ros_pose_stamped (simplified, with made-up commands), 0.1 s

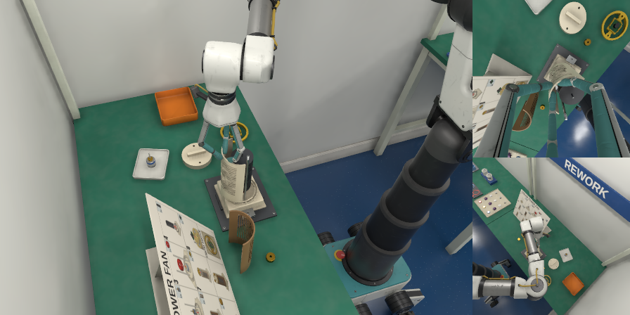R 537 -167 224, 0 0 -100, -100 -5 0, 15, tips 0 -3 198, 15 12 200, -15 12 200. Base. Camera 701 428 979, -20 -60 -78, -96 29 3
pose: {position: {x: 0.5373, y: -0.1666, z: 0.2238}, orientation: {x: -0.726, y: 0.688, z: -0.002, w: 0.001}}
gripper: {position: 0.0149}
thumb: {thumb_x: 0.0000, thumb_y: -0.0027, thumb_z: 0.1985}
index: {index_x: 0.0148, index_y: 0.0125, index_z: 0.1999}
middle: {middle_x: -0.0153, middle_y: 0.0122, middle_z: 0.1996}
base: {forward: 0.0000, left: 0.0000, turn_left: 0.000}

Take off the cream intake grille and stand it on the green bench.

pose: {position: {x: 0.5657, y: -0.1648, z: 0.2279}, orientation: {x: -0.726, y: 0.688, z: -0.002, w: 0.000}}
gripper: {position: 0.0129}
thumb: {thumb_x: 0.0000, thumb_y: 0.0048, thumb_z: 0.1954}
index: {index_x: 0.0143, index_y: 0.0083, index_z: 0.1995}
middle: {middle_x: -0.0147, middle_y: 0.0080, middle_z: 0.1989}
base: {forward: 0.0000, left: 0.0001, turn_left: 0.000}
